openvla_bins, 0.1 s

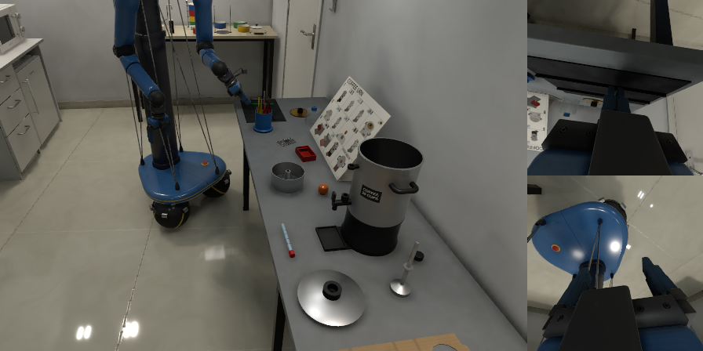R -541 -200 1847, -14 75 64, -65 42 -64, 94. L -83 -387 1866, 61 64 47, -8 -54 84, 5. Base. Camera 1520, 3 -83 -56

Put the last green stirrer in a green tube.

128 128 128 128 128 128 255 130 127 116 110 114 124 0 128 128 128
